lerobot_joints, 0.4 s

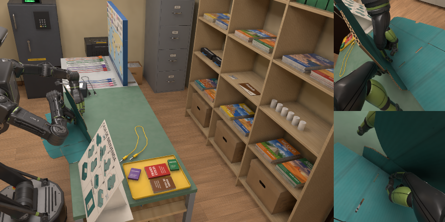R joints 58 20 -78 122 43 -101 80, 337 3 879, -28 -3 -96, 94 17 -28, 0, tips 33 78 95, 29 110 121, 6 40 64, -10 37 59, -22 37 54. L joints 57 46 -62 110 83 -74 -28, 409 128 902, -3 14 -99, -11 98 14, 96, tips 15 12 123, 21 -96 127, 4 -106 125, -12 -107 122, -28 -103 103. Torso joints 429. Base. Camera 380 -1536 1899, 33 79 -52, 94 -34 7
{"right_j1.pos": 57.8, "right_j2.pos": 20.1, "right_j3.pos": -78.0, "right_j4.pos": 121.8, "right_j5.pos": 42.6, "right_j6.pos": -101.4, "right_j7.pos": 80.3, "right_grip.pos": 0, "right_thumb_x.pos": 32.5, "right_thumb_y.pos": 77.7, "right_thumb_z.pos": 94.8, "right_index_x.pos": 28.6, "right_index_y.pos": 110.1, "right_index_z.pos": 121.3, "right_middle_x.pos": 5.7, "right_middle_y.pos": 40.3, "right_middle_z.pos": 63.9, "right_ring_x.pos": -9.9, "right_ring_y.pos": 37.3, "right_ring_z.pos": 59.0, "right_little_x.pos": -22.1, "right_little_y.pos": 37.0, "right_little_z.pos": 54.2, "left_j1.pos": 57.0, "left_j2.pos": 45.9, "left_j3.pos": -62.2, "left_j4.pos": 109.8, "left_j5.pos": 83.3, "left_j6.pos": -74.4, "left_j7.pos": -27.7, "left_grip.pos": 100, "left_thumb_x.pos": 15.3, "left_thumb_y.pos": 12.4, "left_thumb_z.pos": 122.9, "left_index_x.pos": 20.7, "left_index_y.pos": -95.9, "left_index_z.pos": 126.6, "left_middle_x.pos": 4.1, "left_middle_y.pos": -106.4, "left_middle_z.pos": 125.0, "left_ring_x.pos": -12.3, "left_ring_y.pos": -106.8, "left_ring_z.pos": 122.0, "left_little_x.pos": -27.6, "left_little_y.pos": -103.2, "left_little_z.pos": 102.9, "t1.pos": 429.3, "forward.pos": 0.0, "left.pos": 0.0, "turn_left.pos": 0.0}

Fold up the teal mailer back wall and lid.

{"right_j1.pos": 57.0, "right_j2.pos": 20.1, "right_j3.pos": -78.2, "right_j4.pos": 119.9, "right_j5.pos": 45.0, "right_j6.pos": -101.6, "right_j7.pos": 79.4, "right_grip.pos": 1, "right_thumb_x.pos": 32.8, "right_thumb_y.pos": 77.5, "right_thumb_z.pos": 95.0, "right_index_x.pos": 25.2, "right_index_y.pos": 92.6, "right_index_z.pos": 125.9, "right_middle_x.pos": 5.7, "right_middle_y.pos": 40.3, "right_middle_z.pos": 63.8, "right_ring_x.pos": -9.9, "right_ring_y.pos": 37.1, "right_ring_z.pos": 58.8, "right_little_x.pos": -22.0, "right_little_y.pos": 37.0, "right_little_z.pos": 54.2, "left_j1.pos": 56.9, "left_j2.pos": 46.9, "left_j3.pos": -61.5, "left_j4.pos": 109.4, "left_j5.pos": 82.5, "left_j6.pos": -73.8, "left_j7.pos": -25.0, "left_grip.pos": 100, "left_thumb_x.pos": 15.2, "left_thumb_y.pos": 12.4, "left_thumb_z.pos": 123.3, "left_index_x.pos": 21.5, "left_index_y.pos": -97.8, "left_index_z.pos": 125.6, "left_middle_x.pos": 4.0, "left_middle_y.pos": -107.0, "left_middle_z.pos": 125.1, "left_ring_x.pos": -12.3, "left_ring_y.pos": -106.9, "left_ring_z.pos": 121.9, "left_little_x.pos": -27.9, "left_little_y.pos": -104.5, "left_little_z.pos": 101.9, "t1.pos": 428.9, "forward.pos": -0.1, "left.pos": 0.0, "turn_left.pos": 0.0}
